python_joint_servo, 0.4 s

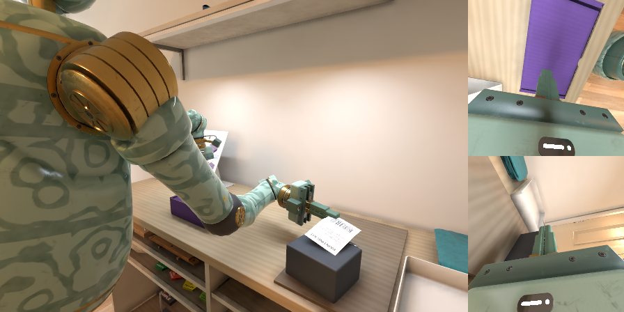R joints 43 -2 -8 54 -25 -144 62, 512 -394 113, -23 -97 -7, -3 -6 100, 0. L joints 89 24 -91 88 113 -93 0, 514 61 121, -3 -15 -99, -100 4 2, 0. Torso joints 285. Base. Camera -89 -533 394, 78 58 -21, 59 -80 -1
right.servo_j([0.751, -0.028, -0.142, 0.947, -0.430, -2.513, 1.086])
right.gripper.move(0.000)
left.servo_j([1.552, 0.412, -1.581, 1.543, 1.974, -1.625, 0.004])
left.gripper.move(0.000)
torso.move(0.285)
base.move(0.000, 0.000, 0.000)

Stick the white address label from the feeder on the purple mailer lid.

right.servo_j([0.538, 0.144, -0.407, 1.466, -0.378, -2.396, 0.758])
left.servo_j([1.542, 0.434, -1.552, 1.505, 1.968, -1.611, -0.068])
